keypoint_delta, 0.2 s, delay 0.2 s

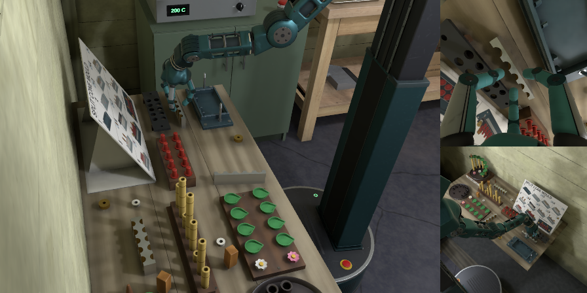R -99 866 1257, 0 100 0, 74 0 -68, 39, tips 0 -28 152, 24 14 152, -24 14 152. Base. Camera 1741, 4 64 77, 100 -6 0

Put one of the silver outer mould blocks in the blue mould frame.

R501516500496499503502499496t500500500i501500500m499500500
